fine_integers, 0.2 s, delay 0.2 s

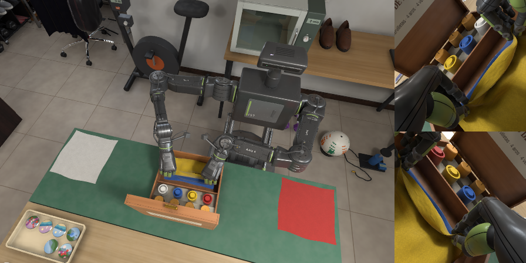R 460 -363 804, 12 1 -99, 90 42 11, 0, tips 15 37 124, 21 49 125, 3 45 124, -13 47 122, -27 49 110. L 448 -195 806, 12 0 -99, -93 36 -11, 0, tips 15 -33 124, 21 -47 125, 2 -46 125, -13 -47 122, -28 -49 110. Base. Camera 862 -153 1864, -53 -12 -84, -24 97 1
46016,-36348,80398,16329,25659,1061,0,1517,3725,12426,2080,4851,12505,292,4465,12426,-1277,4683,12205,-2724,4904,10951,44839,-19539,80626,-17253,25056,-1032,0,1475,-3279,12417,2079,-4722,12461,249,-4642,12457,-1283,-4708,12182,-2798,-4900,10962,0,0,0

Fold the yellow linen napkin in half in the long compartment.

45704,-36399,80994,17338,26632,-323,0,1909,7086,10736,1883,2869,11539,481,3845,12025,-1276,4720,12204,-2709,4942,10949,44489,-19413,81180,-18289,25990,337,47,1907,-6680,10899,1891,-2868,11538,547,-3813,11986,-1281,-4731,12180,-2787,-4939,10960,3,7,1
